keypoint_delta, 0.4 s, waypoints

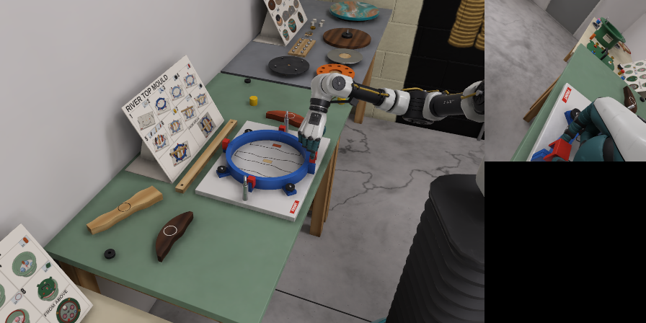R 229 867 1154, -2 100 -2, -38 -3 -92, 7, tips 15 32 124, 15 63 125, 6 45 63, -10 43 56, -22 42 51. Base. Camera 970, 0 61 79, 100 1 0

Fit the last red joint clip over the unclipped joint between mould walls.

R500507500497500493503500506t501517494i503481493m500500500r500499500l501498501 B500500500
